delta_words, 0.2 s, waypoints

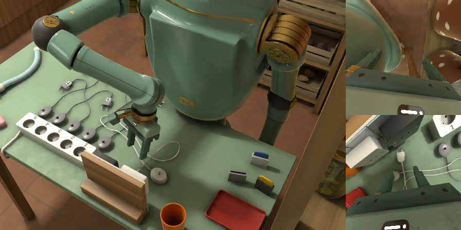R -108 868 654, -19 97 -16, -63 1 78, 52. L 344 1383 866, 0 100 0, 67 0 -75, 110. Camera 1802, 0 74 67, 100 0 0

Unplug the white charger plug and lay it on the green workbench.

R right 1 up 11 away 2 tipaway 0 L right 0 tipaway 0 open 1
